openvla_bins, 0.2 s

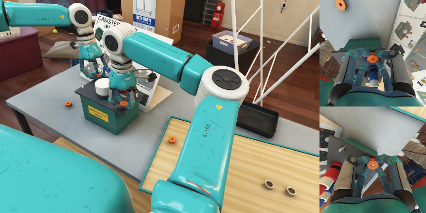R -115 -10 678, -7 77 64, -74 39 -55, 21, tips 0 -17 122, 17 0 122, 0 17 122, -17 0 123. L -238 -116 794, 8 82 56, -18 -54 82, 20, tips 0 16 122, 16 0 121, 0 -17 123, -18 0 123. Base. Camera 566, 6 -77 -63

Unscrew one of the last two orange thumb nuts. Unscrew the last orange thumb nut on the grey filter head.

128 128 128 132 62 74 12 128 127 129 128 128 128 128 128 128 128 128 129 128 128 127 120 60 81 11 128 128 128 128 128 128 128 128 128 128 128 128 128 128 128
